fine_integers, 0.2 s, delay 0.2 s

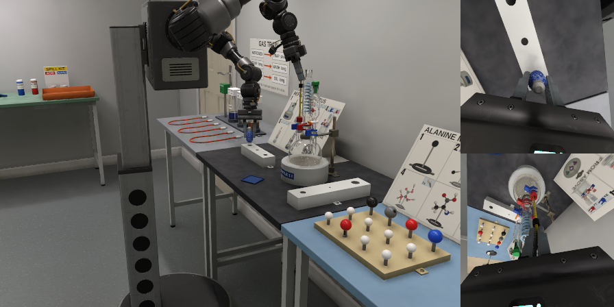R 529 -7 396, 27 -20 -94, 60 80 0, 5. L 422 312 95, -9 -24 -97, -93 38 0, 30. Base. Camera -140 -1505 601, 24 92 -30, 97 -25 -1
52923,-660,39626,8851,26696,-1574,479,42203,31242,9479,16285,-24266,2134,3050,0,0,0

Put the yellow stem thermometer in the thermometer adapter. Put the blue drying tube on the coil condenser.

52951,-634,32083,8846,26693,-1550,0,42218,31246,9458,16290,-24272,2155,2467,18,0,-1
